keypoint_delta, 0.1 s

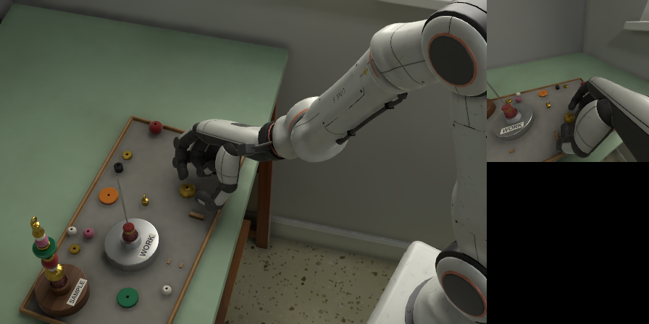R -92 1113 759, -48 82 -32, -55 1 84, 22, tips 24 36 155, 24 97 157, 9 62 106, -14 57 93, -30 56 85. Base. Camera 1144, 0 80 59, 100 0 0

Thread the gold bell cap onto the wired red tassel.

R497505504497499503502499495t500500500i500500500m500500500r500500499l500500500 B500500500
